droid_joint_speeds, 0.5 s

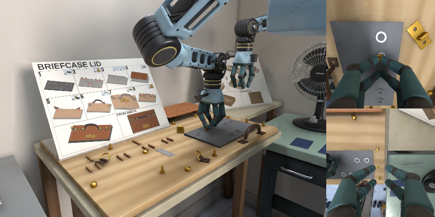R joints 82 62 -106 133 -109 76 -16, 332 -193 173, 0 0 -100, 0 -100 0, 20, tips 19 -18 131, 19 18 131, -19 18 131, -19 -17 131. L joints 51 22 -93 103 -130 82 85, 326 18 51, 0 0 -100, 100 0 0, 0, tips 19 7 131, 19 -10 132, -19 -5 130, -19 7 130. Torso joints 834. Base. Camera -135 660 314, 72 -64 -26, -67 -74 -1

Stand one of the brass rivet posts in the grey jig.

[0.00, 0.00, 0.00, 0.00, 0.00, 0.00, 0.00, 0.82, 0.000, 0.000, 0.000, 0.000, 0.000, 0.000, 0.000, 0.000, 0.000, 0.000, 0.000, 0.000, -0.01, -0.02, -0.01, -0.04, -0.01, -0.03, -0.01, 1.00, 0.000, 0.000, 0.000, 0.000, 0.000, 0.000, 0.000, 0.000, 0.000, 0.000, 0.000, 0.000, 0.000, 0.000, 0.000, 0.000]
